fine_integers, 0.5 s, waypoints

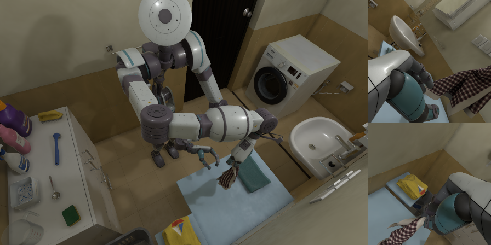R 717 -2 1217, 0 -2 -100, 17 -99 2, 0, tips 21 50 153, 32 63 155, 6 60 154. L 610 13 948, 99 -12 -12, -12 -99 0, 38, tips 21 -29 153, 30 -87 154, 6 -87 155. Base. Camera 851 -450 2055, -45 36 -82, 55 83 6
71663,-162,121740,31100,2627,-99,0,2103,4990,15336,3181,6266,15504,554,6021,15439,60955,1345,94761,22877,-1298,20319,3798,2125,-2866,15297,2979,-8701,15438,561,-8708,15455,0,0,0

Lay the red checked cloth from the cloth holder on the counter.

71672,-163,121784,31105,2619,-89,0,2484,7901,14143,2885,4218,14640,672,5130,15005,64979,-4374,95877,23914,3060,22769,3799,2143,-2859,15294,2976,-8707,15436,565,-8689,15449,-5,-3,-1
